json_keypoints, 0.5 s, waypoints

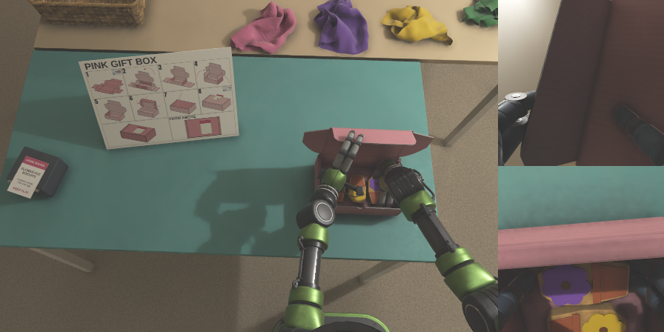R 567 -52 19, -1 0 -100, -100 0 1, 99, tips 0 -59 146, 12 57 147, -12 58 147. L 629 66 224, 85 -42 32, 28 -14 -95, 68, tips 0 43 146, 12 -43 147, -12 -43 147. Base. Camera 132 321 1309, 36 2 -93, 4 -100 0
{"right": {"points": [567.7, -52.3, 138.7, 626.8, -52.3, 18.3, 507.4, -52.2, 19.0], "thumb": [0.0, -58.8, 145.9], "index": [11.5, 57.3, 146.7], "middle": [-11.5, 58.2, 146.6]}, "left": {"points": [526.6, 115.8, 186.3, 641.2, 59.3, 182.6, 616.2, 71.9, 266.2], "thumb": [0.0, 42.6, 145.7], "index": [11.5, -42.6, 146.7], "middle": [-11.5, -42.6, 146.7]}, "base": [0.0, 0.0, 0.000]}

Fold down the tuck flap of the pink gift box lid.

{"right": {"points": [566.0, -53.7, 134.2, 625.5, -53.5, 14.1, 506.2, -53.3, 14.3], "thumb": [0.0, -58.4, 146.0], "index": [11.5, 58.2, 147.2], "middle": [-11.5, 58.1, 147.0]}, "left": {"points": [524.4, 111.4, 140.2, 638.8, 56.2, 153.2, 604.6, 72.6, 231.7], "thumb": [0.0, 42.7, 145.6], "index": [11.5, -38.6, 146.0], "middle": [-11.5, -41.4, 146.8]}, "base": [0.0, 0.2, 0.000]}
